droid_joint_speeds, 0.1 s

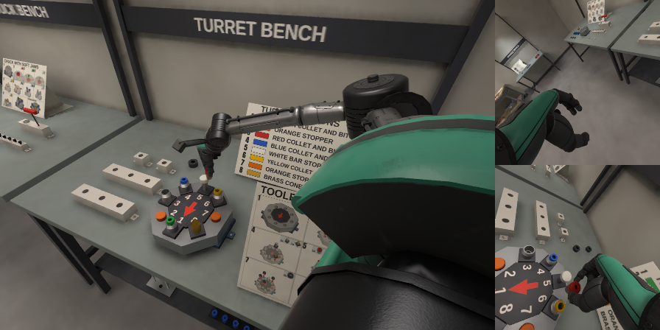R joints 79 73 -100 90 52 -46 61, 524 -454 192, 0 -1 -100, 91 -41 0, 10, tips 15 28 125, 16 62 125, 7 45 62, -10 43 56, -22 42 51. L joints 81 87 -62 109 82 -74 23, 455 406 448, -1 1 -100, -100 -1 1, 43, tips 15 -17 125, 24 -76 125, 6 -76 125, -10 -41 66, -22 -39 59. Torso joints 427. Base. Head -51 38. Camera 56 -67 679, 49 -61 -62, -78 -63 0

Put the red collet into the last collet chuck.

[0.01, -0.60, 0.11, -0.49, 0.20, 0.03, -0.35, 1.00, 0.000, 0.000, 0.000, 0.000, 0.000, 0.000, 0.000, 0.000, 0.000, 0.000, 0.000, 0.000, 0.000, 0.000, 0.000, 0.00, 0.00, 0.00, 0.00, 0.00, 0.00, 0.00, 0.55, 0.000, 0.000, 0.000, 0.000, 0.000, 0.000, 0.000, 0.000, 0.000, 0.000, 0.000, 0.000, 0.000, 0.000, 0.000, 0.000, 0.000, 0.000, 0.00, 0.00, 0.00]
